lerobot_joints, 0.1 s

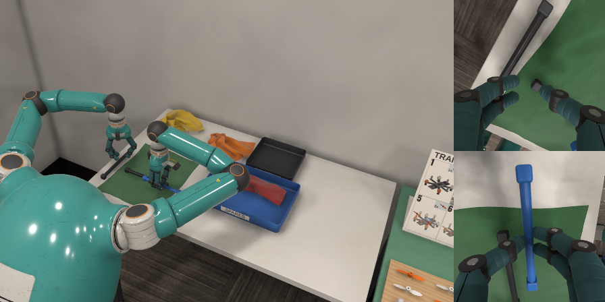R joints 112 61 -59 124 100 -100 -88, 410 -103 62, 0 0 -100, -100 5 0, 6, tips 0 -12 145, 12 11 147, -12 11 146. L joints 118 61 -66 112 -80 97 19, 469 106 72, 1 0 -100, 50 -86 1, 24, tips 0 21 145, 12 -20 147, -12 -20 147. Torso joints 321. Base. Camera -546 -745 1163, 71 29 -64, 42 -91 5
{"right_j1.pos": 112.5, "right_j2.pos": 60.5, "right_j3.pos": -59.1, "right_j4.pos": 123.6, "right_j5.pos": 100.0, "right_j6.pos": -99.6, "right_j7.pos": -87.6, "right_grip.pos": 5, "right_thumb_x.pos": 0.0, "right_thumb_y.pos": -12.3, "right_thumb_z.pos": 145.1, "right_index_x.pos": 11.5, "right_index_y.pos": 10.7, "right_index_z.pos": 146.8, "right_middle_x.pos": -11.5, "right_middle_y.pos": 10.9, "right_middle_z.pos": 146.5, "left_j1.pos": 118.0, "left_j2.pos": 60.9, "left_j3.pos": -65.9, "left_j4.pos": 111.7, "left_j5.pos": -80.3, "left_j6.pos": 96.7, "left_j7.pos": 18.8, "left_grip.pos": 19, "left_thumb_x.pos": 0.0, "left_thumb_y.pos": 21.4, "left_thumb_z.pos": 145.4, "left_index_x.pos": 11.5, "left_index_y.pos": -19.9, "left_index_z.pos": 146.6, "left_middle_x.pos": -11.5, "left_middle_y.pos": -20.4, "left_middle_z.pos": 146.7, "t1.pos": 321.4, "forward.pos": 0.0, "left.pos": 0.0, "turn_left.pos": 0.0}

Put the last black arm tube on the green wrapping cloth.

{"right_j1.pos": 113.9, "right_j2.pos": 58.2, "right_j3.pos": -60.7, "right_j4.pos": 121.3, "right_j5.pos": 99.2, "right_j6.pos": -99.0, "right_j7.pos": -87.4, "right_grip.pos": 0, "right_thumb_x.pos": 0.0, "right_thumb_y.pos": 2.1, "right_thumb_z.pos": 138.6, "right_index_x.pos": 11.5, "right_index_y.pos": -1.0, "right_index_z.pos": 142.0, "right_middle_x.pos": -11.5, "right_middle_y.pos": -0.5, "right_middle_z.pos": 142.0, "left_j1.pos": 117.1, "left_j2.pos": 62.9, "left_j3.pos": -65.8, "left_j4.pos": 112.3, "left_j5.pos": -80.4, "left_j6.pos": 96.3, "left_j7.pos": 8.7, "left_grip.pos": 19, "left_thumb_x.pos": 0.0, "left_thumb_y.pos": 21.5, "left_thumb_z.pos": 145.7, "left_index_x.pos": 11.5, "left_index_y.pos": -20.2, "left_index_z.pos": 147.0, "left_middle_x.pos": -11.5, "left_middle_y.pos": -21.0, "left_middle_z.pos": 147.0, "t1.pos": 320.7, "forward.pos": 0.0, "left.pos": -0.1, "turn_left.pos": 0.0}
